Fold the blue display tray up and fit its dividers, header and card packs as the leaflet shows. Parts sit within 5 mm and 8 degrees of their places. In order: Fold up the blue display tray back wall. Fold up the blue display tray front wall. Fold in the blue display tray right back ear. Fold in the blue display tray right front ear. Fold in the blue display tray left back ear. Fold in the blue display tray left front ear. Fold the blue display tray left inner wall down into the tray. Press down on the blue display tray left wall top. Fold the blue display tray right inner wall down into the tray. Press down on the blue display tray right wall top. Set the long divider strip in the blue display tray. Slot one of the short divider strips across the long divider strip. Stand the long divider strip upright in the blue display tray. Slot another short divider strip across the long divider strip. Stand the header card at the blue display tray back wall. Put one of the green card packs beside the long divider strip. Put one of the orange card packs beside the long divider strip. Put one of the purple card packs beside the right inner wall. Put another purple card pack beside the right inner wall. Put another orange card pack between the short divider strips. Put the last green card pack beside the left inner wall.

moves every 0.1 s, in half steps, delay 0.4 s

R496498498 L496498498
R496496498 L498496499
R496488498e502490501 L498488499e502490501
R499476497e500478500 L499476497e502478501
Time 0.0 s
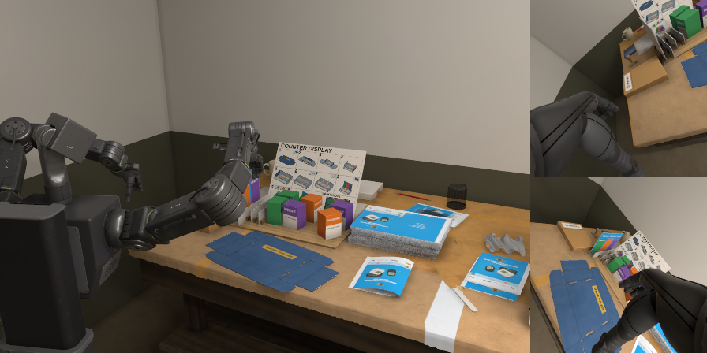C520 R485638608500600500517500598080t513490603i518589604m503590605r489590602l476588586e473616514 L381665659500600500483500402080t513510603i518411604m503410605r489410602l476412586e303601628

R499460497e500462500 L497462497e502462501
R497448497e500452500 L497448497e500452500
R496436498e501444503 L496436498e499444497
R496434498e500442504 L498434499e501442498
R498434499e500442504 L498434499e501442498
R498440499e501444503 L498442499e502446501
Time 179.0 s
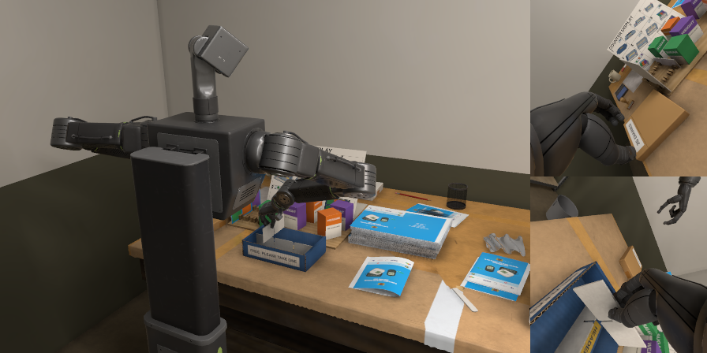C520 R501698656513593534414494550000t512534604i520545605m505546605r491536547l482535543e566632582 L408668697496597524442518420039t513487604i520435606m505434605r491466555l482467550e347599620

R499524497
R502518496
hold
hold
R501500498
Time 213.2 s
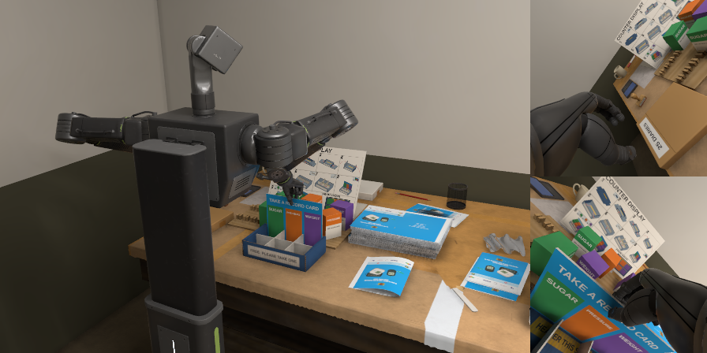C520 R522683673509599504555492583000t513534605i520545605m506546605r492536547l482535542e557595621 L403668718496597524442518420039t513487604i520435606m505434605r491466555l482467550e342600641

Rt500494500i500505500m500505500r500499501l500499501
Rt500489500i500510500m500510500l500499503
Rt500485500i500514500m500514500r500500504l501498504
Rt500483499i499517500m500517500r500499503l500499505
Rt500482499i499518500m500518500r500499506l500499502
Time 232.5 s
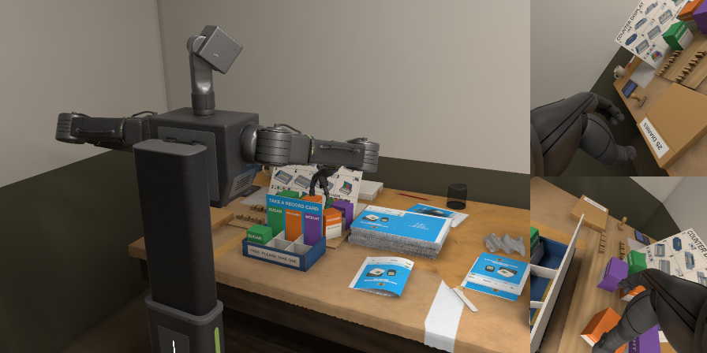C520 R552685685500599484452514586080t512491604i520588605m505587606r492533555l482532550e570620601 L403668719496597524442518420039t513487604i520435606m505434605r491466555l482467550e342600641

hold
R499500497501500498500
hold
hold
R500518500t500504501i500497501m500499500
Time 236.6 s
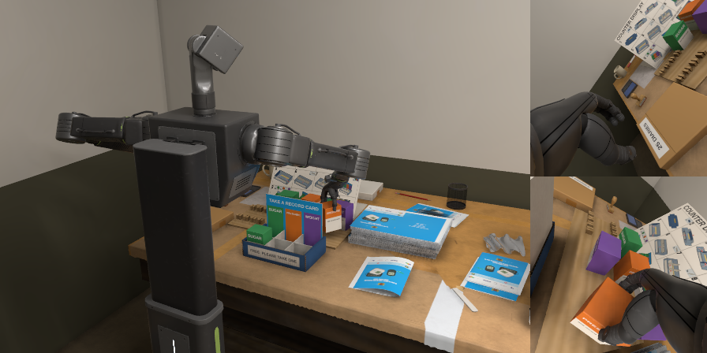C520 R559691688500599485458514590056t513506605i520576606m505576605r492534550l482533545e567623604 L403668719496597524442518420039t513487604i520435606m505434605r491466555l482467550e342599641

R447364472493542501500
R437376454493546501500
R427390435493548501500
R422412418493550501500
R417434403493550501500m500481497r499501499l500501500
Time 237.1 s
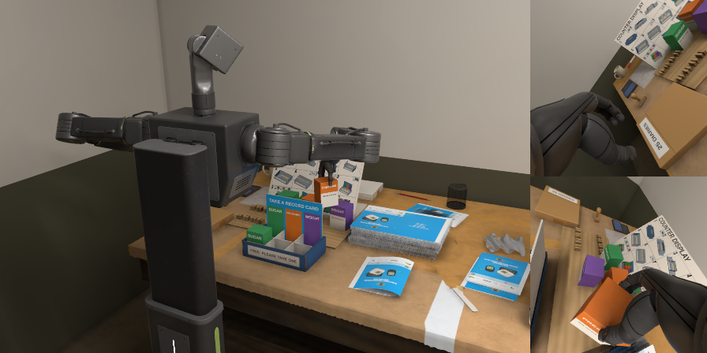C520 R553664687497598483474516595056t513506605i520576606m505576605r492534548l482534543e573608599 L403668719496597524442518420039t513487604i520435606m505434605r491466555l482467550e342600641

R411462396491550501500e515466465
R405490394493548501500e506468481
R402520401492546503500e497462501
R400546411492544503500e487464525
R402570423492542503500e474466552
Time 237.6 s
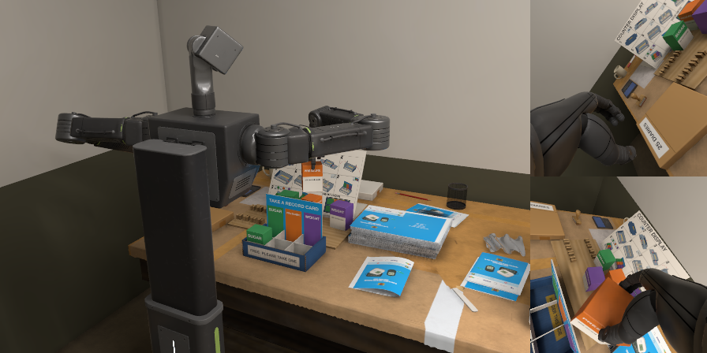C520 R537648671491598481507520598056t513506605i520576606m505576605r491535547l482535543e578598591 L403668718496597524442518420039t513487604i520435606m505434605r491466555l482467550e342600641

R410588435491542501500e466478572
R424606449493538501500e461510579
R443620461494532500500e458528580
R461608473496524500500e468532562
R481570483e477518540
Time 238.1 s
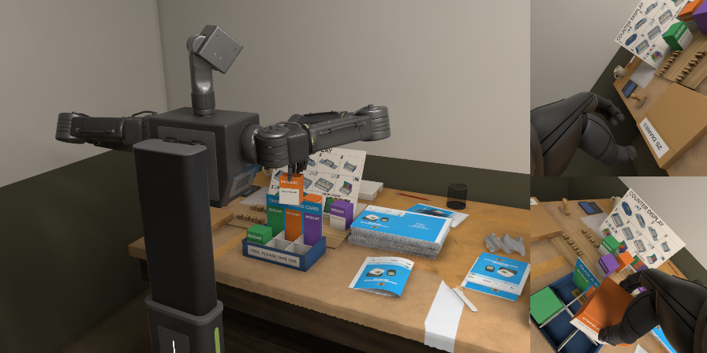C520 R518657655484597480536525590056t513506605i520576606m505576605r491535547l482535543e575591596 L403668718496597524442518420039t513487604i520435606m505434605r491466555l482467550e342599641

hold
hold
hold
hold
R499522497502500501500
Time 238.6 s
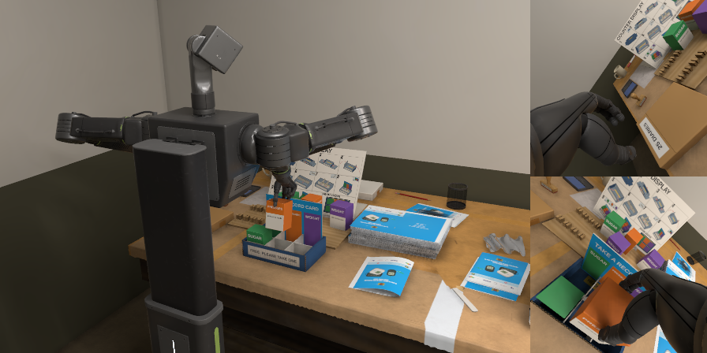C520 R510675650481596480550527582056t513506605i520576606m505576605r491535547l482535543e569596607 L403668719496597524442518420039t513487604i520435606m505434605r491466555l482467550e342599641

R497546497503500499500
R498564495
R498566495503502499500e491546511
R500554496e492534510
R500540496
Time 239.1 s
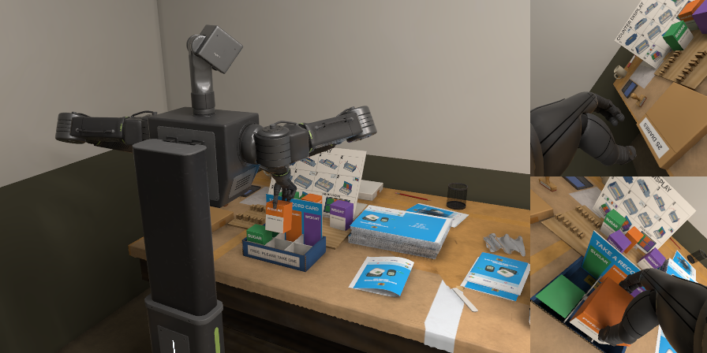C520 R510678650481596480550527582056t513506605i520576606m505576605r491535547l482535543e569598608 L403668719496597524442518420039t513487604i520435606m505434605r491466555l482467550e342599641

R501530498
R500524496
R499522493506500496500
R496516490511500494500
R496510490
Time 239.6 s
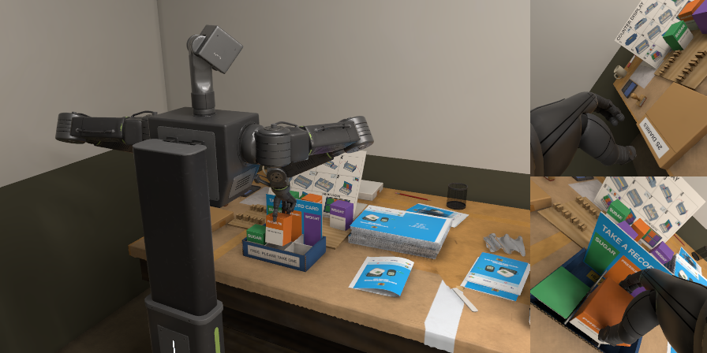C520 R509689649481596481551526582056t513506605i520576606m505576605r491535547l482535543e567605610 L403668719496597524442518420039t513487604i520435606m505434605r491466555l482467550e342599641

hold
R500500496
hold
hold
hold
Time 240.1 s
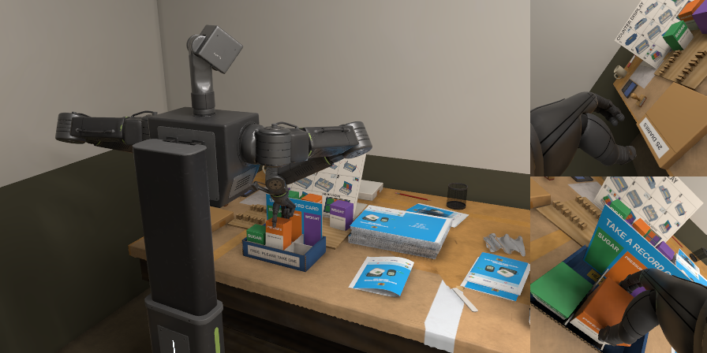C520 R509693649484598486551521583056t513506605i520576606m505576605r491535547l482535543e566609610 L403668719496597524442518420039t513487604i520435606m505434605r491466555l482467550e342599641

R498516490509500495500
R494534484515500489500
R494546484515498491500
R496546490e484538506
R498540495505500498500e487528505
R500534496e490522504
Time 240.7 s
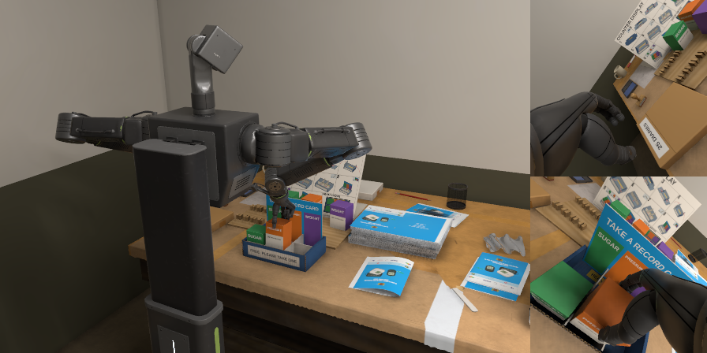C520 R509695648486598489552517584056t513506605i520575606m505576606r491535547l482535543e565612610 L403668719496597524442518420039t513487604i520435606m505434605r491466555l482467550e342599641

R500524496
hold
Rt503533493r500501500
hold
hold
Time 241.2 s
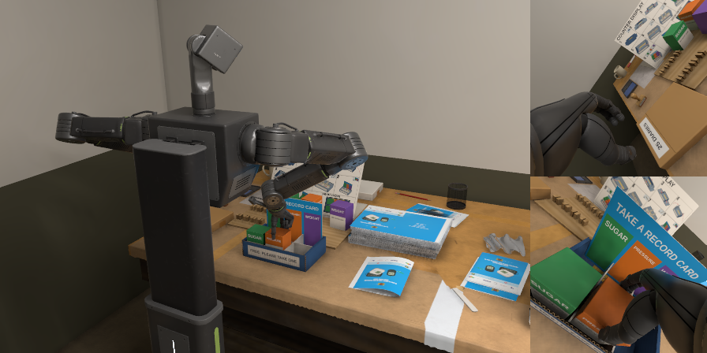C520 R508704647488599493552512585056t513506605i520576606m505576606r491535547l482535543e563618611 L403668719496597524442518420039t513487604i520435606m505434605r491466555l482467550e342599641

hold
R501500498t502526496i499486500m500486498
Rt501509500i500495500m500495500
Rt500499500i500501500m500501500
Rt500499500i500501500m500501500
Rt500499500i500502500m500502500
Rt500499500i500502500m500502500
Rt500497500i500504500m500504500
Ri500502500m500502500
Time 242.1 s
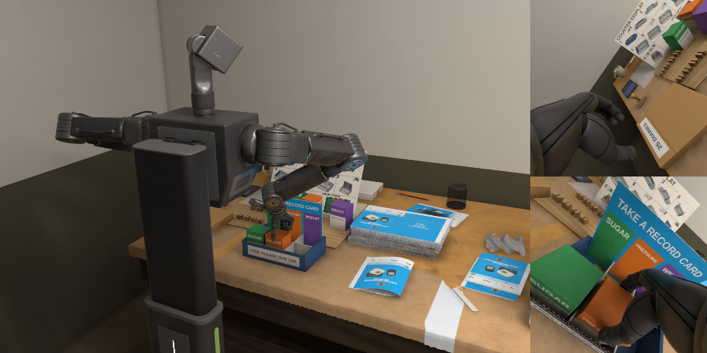C520 R508704647488599493552512585060t513504605i520577606m505577606r491536547l482535543e563619611 L403668718496597524442518420039t513487604i520435606m505434605r491466555l482467550e342599641

R501494498t500496500m500499500r500498502l500500501
R501470498t500498500i500498500r500498503l500498504
R501440498r500499506l500499503
R502414496r500500504e516444498
R503398497r500499503l500500501e519428497
R518388508503500499500r500499502l500500501e522418488
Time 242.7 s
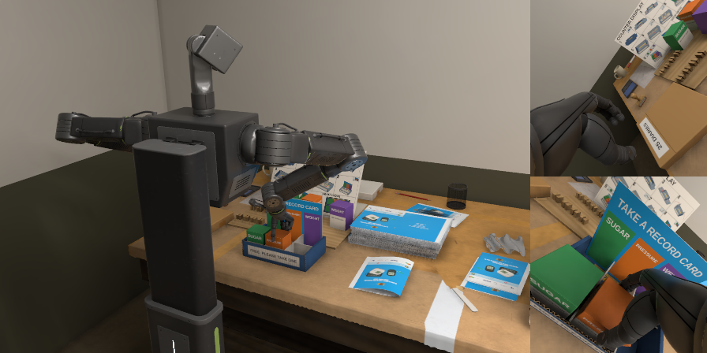C520 R508704647488599493552512585067t513500605i520580606m506580606r491535548l482535544e563618611 L403668719496597524442518420039t513487604i520435606m505434605r491466555l482467550e342599641

R537382520503502497500r500500502e524396484
R559386535506504496500l501500501e519384475
R573396548507506494500l501500501e523390464
R586416564507506494500r500500501l500500501
R594434576506506496500l500500501
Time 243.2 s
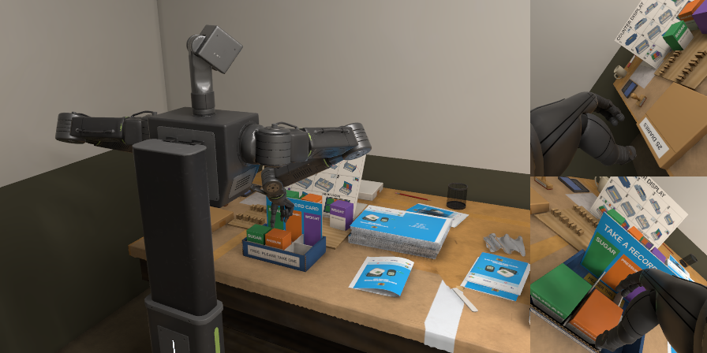C520 R509686648489599494552511585067t513499605i520579606m505579606r491533554l481533547e567604609 L403668719496597524442518420039t513487604i520435606m505434605r491466555l482467550e342599641

R599460584506506496500l500500501
R601484591506506496500
R602506594509506495500l500500501
R599524595
R597536594509504495500e491532522
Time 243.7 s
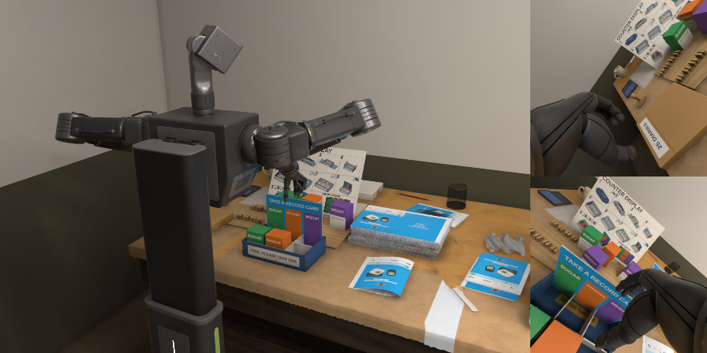C520 R525669660492600498555506583067t513499605i520579606m505579606r491534556l482533549e572589602 L403668718496597524442518420039t513487604i520435606m505434605r491466555l482467550e342599641

R595546594507506494500e484536532
R594552591509506495500e476538542
R593558588507506494500
R593564584509504495500
R594564582509506495500
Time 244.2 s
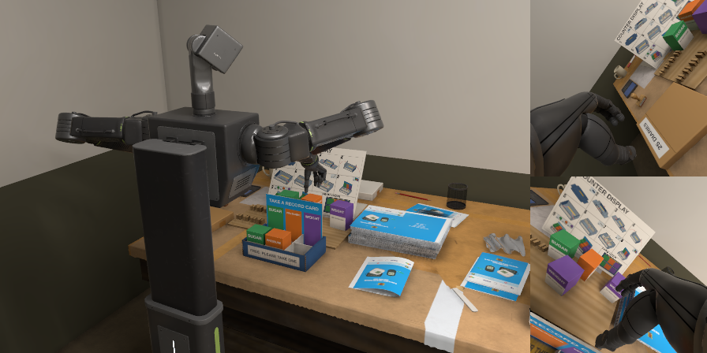C520 R544671679494600503558502581067t513499605i520579606m505579606r491534556l482533550e571593603 L403668719496597524442518420039t513487604i520435606m505434605r491466555l482467550e342599641

R596568577511506494500
R590568570512508492500e448580552
R567552547e456560538
R538530524507504494500
hold
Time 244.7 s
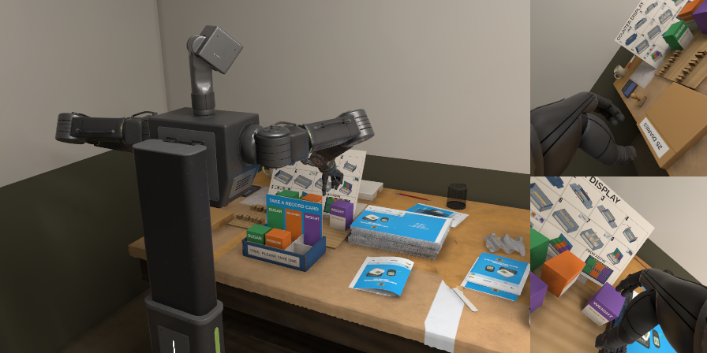C520 R561682696496600506561498579067t513499605i520579606m505579606r491534556l482533550e567601611 L403668719496597524442518420039t513487604i520435606m505434605r491466555l482467550e342600641

hold
hold
hold
R499500497
R499502497t500497500i500504500m500504500
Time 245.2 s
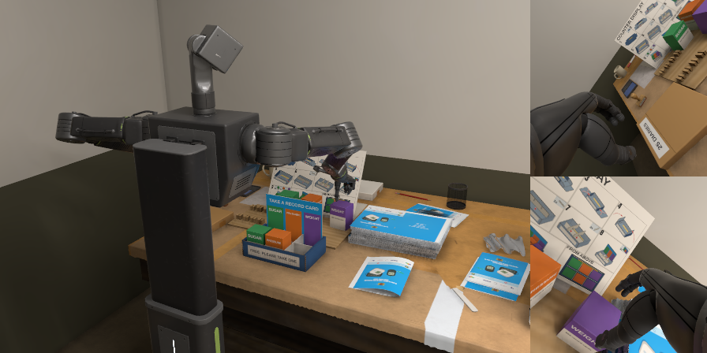C520 R573691706500599511563492577067t513499605i520579606m505579606r491534556l482533550e560611617 L403668719496597524442518420039t513487604i520435606m505434605r491466555l482467550e342599641

R498518499t500496500i500505500m500505500
R499536502
R499546502
R500548500
R499544497
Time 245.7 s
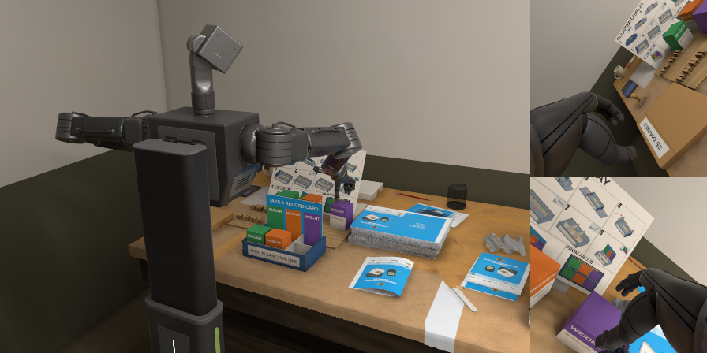C520 R573691706500599511563491577072t513497605i520582606m506582606r491534556l482533550e559611617 L403668719496597524442518420039t513487604i520435606m505434605r491466555l482467550e342599641

R499540497
R499528497
hold
hold
hold
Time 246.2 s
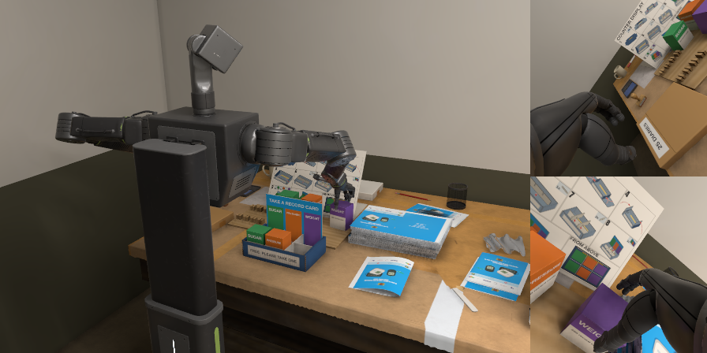C520 R573700706500599511563491577076t513495605i520584606m506583606r491534556l482533550e555619619 L403668719496597524442518420039t513487604i520435606m505434605r491466555l482467550e342599641

R500498496
hold
R500498496500502500500
hold
hold
hold
